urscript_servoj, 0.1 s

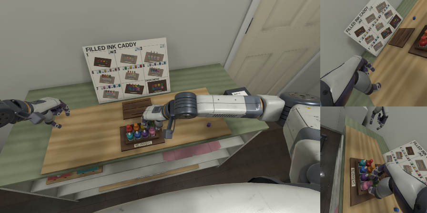R joints 55 47 -81 124 44 -52 27, 426 -49 904, 3 6 -100, 58 81 6, 19, tips 15 30 124, 24 64 125, 6 64 125, -10 40 65, -21 38 58. L joints 63 76 -75 118 65 -48 24, 501 293 964, 0 0 -100, -91 42 0, 25, tips 15 -19 125, 15 -74 125, 6 -43 74, -10 -40 66, -22 -39 59. Torso joints 744. Base. Camera 123 -16 1447, 59 -13 -80, -22 -98 0
servoj([0.9576, 0.8131, -1.4077, 2.1647, 0.7663, -0.9047, 0.4743]) # right
rq_move(204) # right
set_thumb([0.015, 0.030, 0.124]) # right
set_index([0.024, 0.064, 0.125]) # right
set_middle([0.006, 0.064, 0.125]) # right
set_ring([-0.010, 0.040, 0.065]) # right
set_little([-0.021, 0.038, 0.058]) # right
servoj([1.1022, 1.3179, -1.3155, 2.0606, 1.1273, -0.8398, 0.4166]) # left
rq_move(189) # left
set_thumb([0.015, -0.019, 0.125]) # left
set_index([0.015, -0.074, 0.125]) # left
set_middle([0.006, -0.043, 0.074]) # left
set_ring([-0.010, -0.040, 0.066]) # left
set_little([-0.022, -0.039, 0.059]) # left
set_torso([0.744])
set_base([0.000, 0.000, 0.0000])

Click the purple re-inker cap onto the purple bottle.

servoj([0.9959, 0.9450, -1.3827, 2.2201, 0.8886, -0.8699, 0.3929]) # right
rq_move(175) # right
set_thumb([0.015, 0.024, 0.124]) # right
set_index([0.024, 0.070, 0.125]) # right
set_middle([0.006, 0.070, 0.125]) # right
set_ring([-0.010, 0.040, 0.066]) # right
set_little([-0.021, 0.039, 0.059]) # right
servoj([1.1029, 1.3174, -1.3151, 2.0643, 1.1236, -0.8429, 0.4212]) # left
rq_move(190) # left
set_ring([-0.009, -0.040, 0.065]) # left
set_little([-0.022, -0.040, 0.059]) # left
set_base([0.000, 0.000, -0.0001])
